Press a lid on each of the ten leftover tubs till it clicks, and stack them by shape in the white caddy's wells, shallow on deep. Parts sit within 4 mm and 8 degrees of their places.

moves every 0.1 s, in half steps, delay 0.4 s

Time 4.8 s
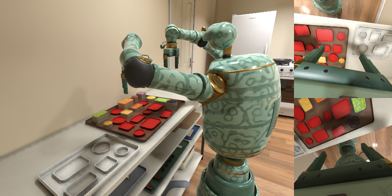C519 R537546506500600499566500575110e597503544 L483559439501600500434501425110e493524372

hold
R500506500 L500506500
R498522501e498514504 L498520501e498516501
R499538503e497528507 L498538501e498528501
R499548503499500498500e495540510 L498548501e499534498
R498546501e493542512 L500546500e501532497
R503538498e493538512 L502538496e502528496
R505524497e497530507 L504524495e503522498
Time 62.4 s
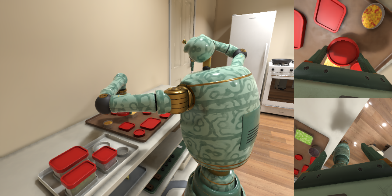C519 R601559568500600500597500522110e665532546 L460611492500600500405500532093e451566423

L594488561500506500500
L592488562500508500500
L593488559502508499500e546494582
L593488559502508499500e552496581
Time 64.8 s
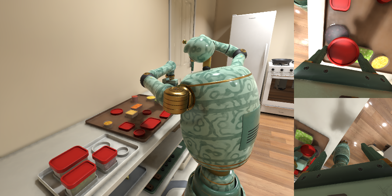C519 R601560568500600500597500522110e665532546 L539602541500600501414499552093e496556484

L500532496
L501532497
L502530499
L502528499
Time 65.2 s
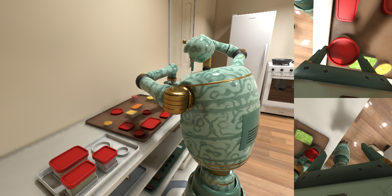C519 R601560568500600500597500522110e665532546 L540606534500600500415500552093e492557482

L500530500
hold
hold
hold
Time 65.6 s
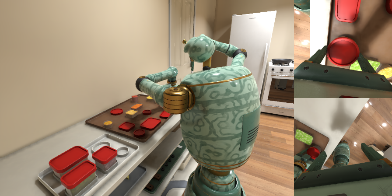C519 R601559568500600501597500522110e665532546 L540611534500600501415499552093e492561482

L501496497
L498474497
L488458484e485474491
L476456466e468472480
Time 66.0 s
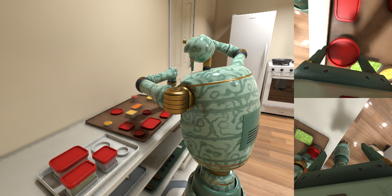C519 R601559568500600500597500522110e665532546 L540613534500600501415500552093e491562482

L454470444e443482463
L436486427
L427494416
L428496413498502501500
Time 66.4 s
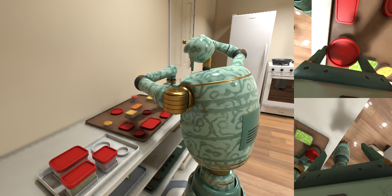C519 R601560569500600500597500522110e665532546 L539607532500600500415500552093e490559481

L430496412
L428496413e433504414
L428496413
L428498413
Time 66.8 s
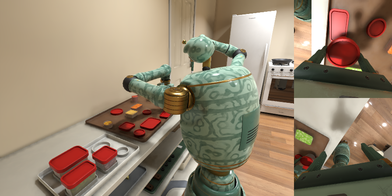C519 R601559568500600500597500522110e665532546 L525605516500600501415500552093e475557470

L427496411498502501500
L428496413
L428496413
L428496413e479516378
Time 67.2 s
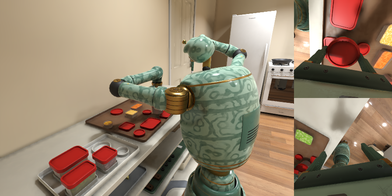C519 R601559568500600500597500522110e665532546 L510604497500600501415500553093e460557451

L428496413
L428498413498502501500
L428498413
L425496413
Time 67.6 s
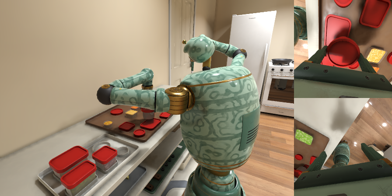C519 R601559568500600500597500522110e665532546 L495604479500600501416500553093e451558426

L427496411
L428498413500502500500
L428498413
L425496413
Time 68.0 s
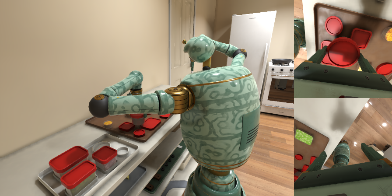C519 R601560568500600500597500522110e665532546 L480604460500600501416500554093e451561399

L425498413
L428498413e552504433
L427498411499502503500
L429498415
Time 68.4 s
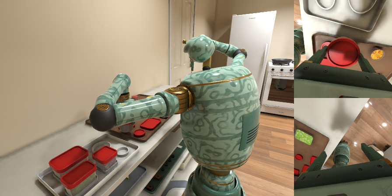C519 R601559568500600500597500522110e665532546 L465604441501600501417500555093e461562373

L438498426
L452498440498500501500
L474498467
L491498489
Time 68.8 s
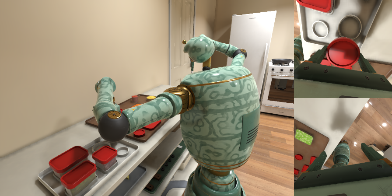C519 R601559568500600500597500522110e665532546 L449604423500600501417500556093e472562358

hold
hold
L496510500
L491522501
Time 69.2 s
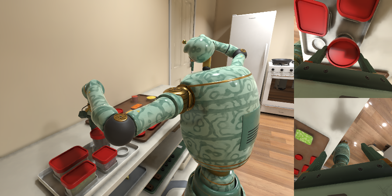C519 R601559568500600500597500522110e665532546 L441604413500600500417500556093e478562353

L493528500e498514501
L497530499e502512499
L500528500
L502524499
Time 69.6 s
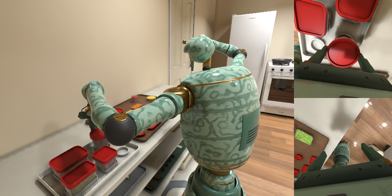C519 R601559568500600500597500522110e665532546 L440606413500600500417500556093e478563353

L502512499
L502504499
hold
hold
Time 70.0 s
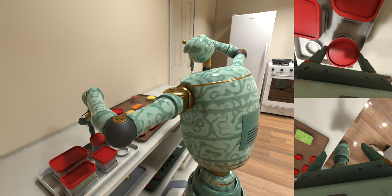C519 R601559568500600500597500522110e665532546 L440612413500600500417500556093e478564353

L502506499500500500511
hold
hold
hold
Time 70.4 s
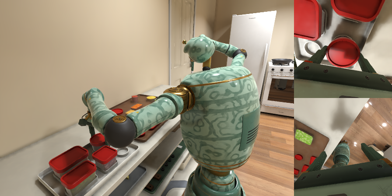C519 R601559568500600500597500522110e665532546 L440613413500600500417500556093e478564353

hold
L500498500
hold
hold
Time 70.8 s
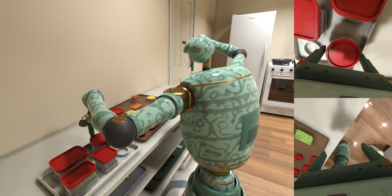C519 R601559568500600500597500522110e665532546 L440614413500600500417500556104e478564353

hold
L501472502
L505448508
L518452529
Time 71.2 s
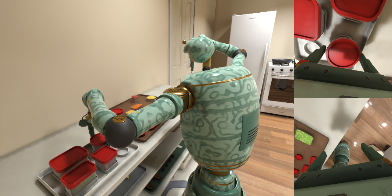C519 R601559568500600500597500522110e665532546 L440613413500600500417500556104e478564353

L531472552500498500500
L543490575
L553504590500498500473
L557512597
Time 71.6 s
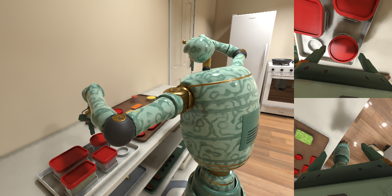C519 R601559568500600500597500522110e665532546 L441606416500600500417500556104e476563354

L555514598502498499500
L555516598501498497500
L557516597e448504593
L558516598500498500500
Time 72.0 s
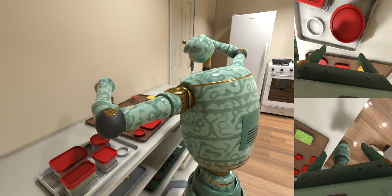C519 R601559568500600500597500522110e665532546 L451606434499600499416499555077e466562365

L556514595503496501500
L548514583
L535510563502498499500
L520506535
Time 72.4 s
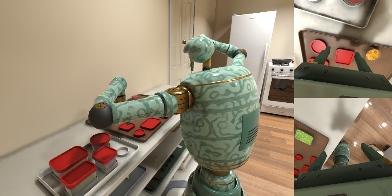C519 R601559568500600500597500522110e665532546 L463609455500600499415500553077e455563385

hold
hold
hold
L500498500
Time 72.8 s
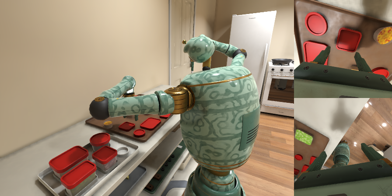C519 R601560568500600500597500522110e665532546 L470612469500600500414500552077e451564399

B503495500
B507485500
B512475500
B516467499
